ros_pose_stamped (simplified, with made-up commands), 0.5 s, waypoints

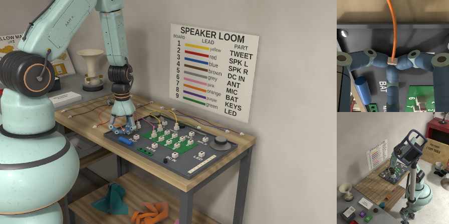R 347 4 8, 1 -5 -100, 87 -50 3, 5, tips 0 -14 132, 9 7 130, -5 3 128. Base. Camera -412 -900 603, 69 61 -39, 67 -74 2
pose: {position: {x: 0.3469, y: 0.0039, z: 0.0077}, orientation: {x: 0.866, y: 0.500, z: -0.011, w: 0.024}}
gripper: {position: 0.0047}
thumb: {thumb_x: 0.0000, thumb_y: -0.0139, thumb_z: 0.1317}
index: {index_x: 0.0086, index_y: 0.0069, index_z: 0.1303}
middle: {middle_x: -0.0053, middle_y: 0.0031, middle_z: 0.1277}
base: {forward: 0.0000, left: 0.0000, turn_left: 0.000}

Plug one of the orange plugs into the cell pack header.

pose: {position: {x: 0.3470, y: 0.0039, z: 0.0073}, orientation: {x: 0.866, y: 0.500, z: -0.011, w: 0.024}}
gripper: {position: 0.0156}
thumb: {thumb_x: 0.0000, thumb_y: -0.0202, thumb_z: 0.1319}
index: {index_x: 0.0147, index_y: 0.0102, index_z: 0.1308}
middle: {middle_x: -0.0118, middle_y: 0.0069, middle_z: 0.1288}
base: {forward: 0.0000, left: -0.0001, turn_left: 0.000}
